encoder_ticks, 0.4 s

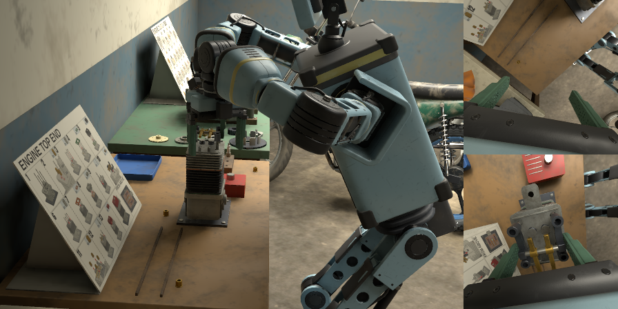R joints 137 14 -101 100 109 -81 -7, 442 -4 246, 0 0 -100, -100 1 0, 78. L joints 142 70 -93 122 -71 103 -5, 389 332 316, 0 0 -100, -86 -51 0, 110. Torso joints 412. Base. Camera 292 1693 760, 4 -95 -32, -100 -6 3
3601,2204,894,3183,3284,1130,1966,78,3666,2846,985,3434,1240,3220,1987,110,412,0,0,2048

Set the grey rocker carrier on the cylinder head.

3574,2203,879,3193,3253,1152,1977,58,3666,2846,985,3434,1240,3220,1987,110,412,0,0,2048
